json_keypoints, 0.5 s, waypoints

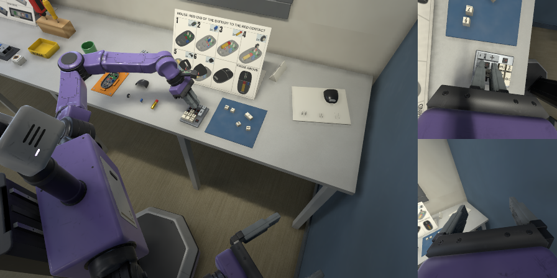R 411 -366 442, 100 3 -7, 3 -100 6, 94. L 507 294 59, 29 -41 -86, -82 -58 0, 15. Camera 281 -379 915, 19 49 -85, 88 -47 -6
{"right": {"points": [291.0, -369.4, 450.5, 408.8, -309.1, 438.8, 412.6, -422.8, 445.4]}, "left": {"points": [472.3, 343.1, 162.6, 492.5, 283.6, 58.9, 521.0, 303.8, 58.8]}}

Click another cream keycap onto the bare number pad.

{"right": {"points": [291.0, -369.1, 450.5, 408.9, -309.0, 438.8, 412.4, -422.8, 445.4]}, "left": {"points": [472.6, 340.7, 153.3, 495.2, 283.0, 49.5, 519.0, 299.9, 49.4]}}
